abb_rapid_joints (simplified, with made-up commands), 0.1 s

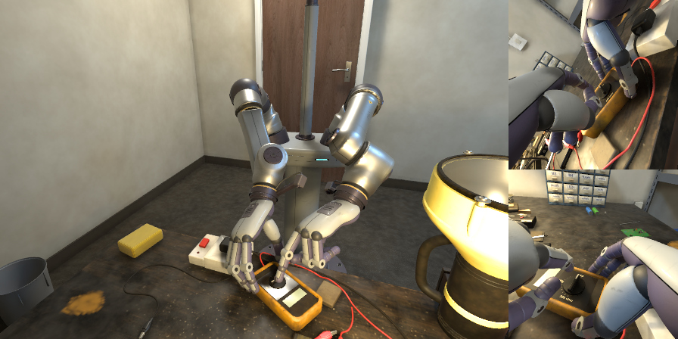R joints -11 73 66 -112 26 147, 808 -29 25, 36 36 -86, 82 -57 10, 69, tips 17 9 137, 27 96 138, 5 94 138, -15 91 134. L joints -10 75 35 15 25 -63, 805 60 41, 38 -1 -93, -62 74 -26, 0, tips 36 -86 104, 29 -124 133, 6 -27 84, -11 -25 77. Camera 1228 47 444, -89 -21 -40, -22 98 -2
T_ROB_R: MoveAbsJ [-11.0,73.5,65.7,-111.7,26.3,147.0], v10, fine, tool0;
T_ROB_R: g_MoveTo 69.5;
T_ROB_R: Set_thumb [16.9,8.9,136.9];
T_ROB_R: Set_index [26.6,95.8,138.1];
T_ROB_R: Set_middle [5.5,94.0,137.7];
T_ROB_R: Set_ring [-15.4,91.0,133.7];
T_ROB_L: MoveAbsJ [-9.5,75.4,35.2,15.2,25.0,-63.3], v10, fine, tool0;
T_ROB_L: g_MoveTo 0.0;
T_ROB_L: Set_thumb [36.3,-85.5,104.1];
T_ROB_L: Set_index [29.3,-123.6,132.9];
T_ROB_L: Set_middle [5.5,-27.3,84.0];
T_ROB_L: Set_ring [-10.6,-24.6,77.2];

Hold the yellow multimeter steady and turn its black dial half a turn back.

T_ROB_R: MoveAbsJ [-10.8,74.0,65.5,-112.0,26.3,147.2], v40, fine, tool0;
T_ROB_R: g_MoveTo 54.6;
T_ROB_R: Set_thumb [13.0,38.9,132.9];
T_ROB_R: Set_index [25.6,77.3,137.1];
T_ROB_R: Set_middle [5.5,83.0,136.5];
T_ROB_R: Set_ring [-15.4,86.1,133.4];
T_ROB_L: MoveAbsJ [-9.0,75.5,30.8,13.8,29.3,-62.0], v200, fine, tool0;
T_ROB_L: Set_thumb [36.2,-85.4,104.1];
T_ROB_L: Set_index [29.7,-123.4,133.6];
T_ROB_L: Set_middle [5.5,-27.3,84.2];
T_ROB_L: Set_ring [-10.6,-24.6,77.1];
